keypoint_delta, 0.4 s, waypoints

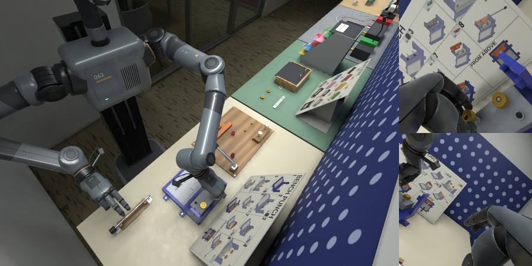R -266 735 224, 37 87 -33, 65 -50 -58, 96, tips 17 -13 122, 29 106 123, 6 107 125, -13 40 67. L 84 791 286, 12 98 16, -80 0 60, 18, tips 17 -29 124, 25 -63 125, 6 -63 124, -14 -43 56. Base. Camera 874, 3 80 59, 100 -4 0

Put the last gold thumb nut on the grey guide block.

R500500500t500500500i500500500m500500500r500500500 L501504500511499491488499508t501486496i499507498m500507497r500500500 B500500500
